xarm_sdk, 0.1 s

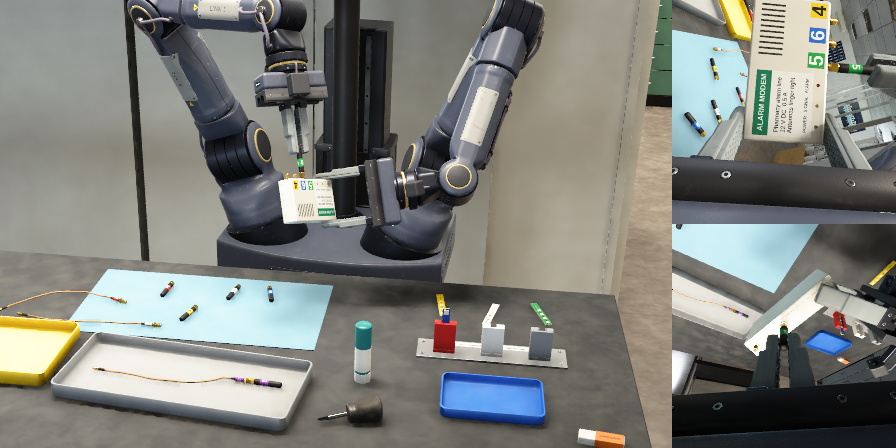R 390 11 281, 41 25 -88, -62 78 -7, 8. L 375 55 183, 28 -95 -13, -41 -24 88, 70. Camera 1938 412 845, -89 -19 -40, -22 98 1
right.set_servo_cartesian([390.3, 10.7, 280.6, -175.4, 28.5, -139.7])
right.set_gripper_position(59)
left.set_servo_cartesian([375.4, 54.6, 182.6, 98.5, -27.3, 12.7])
left.set_gripper_position(538)

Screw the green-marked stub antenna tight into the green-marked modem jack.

right.set_servo_cartesian([390.1, 11.0, 279.9, -191.9, 26.5, -173.7])
right.set_gripper_position(0)
left.set_servo_cartesian([375.6, 54.4, 183.5, 98.2, -27.2, 13.0])
left.set_gripper_position(462)
